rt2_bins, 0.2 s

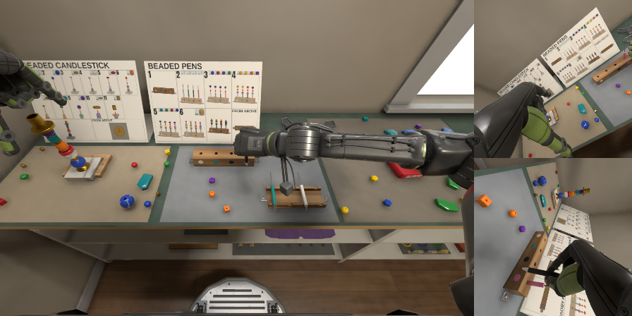R 500 -25 124, 66 4 -75, 3 100 8, 0, tips 15 35 124, 17 54 125, 7 45 63, -10 43 56, -22 42 51. L 339 319 367, 0 0 -100, -100 0 0, 72, tips 15 12 123, 16 -105 124, 6 -44 75, -10 -40 67, -21 -39 60. Base. Head 0 50. Camera 98 1 563, 64 0 -77, 0 -100 0

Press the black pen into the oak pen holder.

0 145 145 130 128 100 128 255 128 128 128 128 128 128 128 128 128 128 128 128 128 128 128 128 128 128 128 128 128 64 128 128 128 128 128 128 128 128 128 128 128 128 128 128 128 128 128 128 128 128
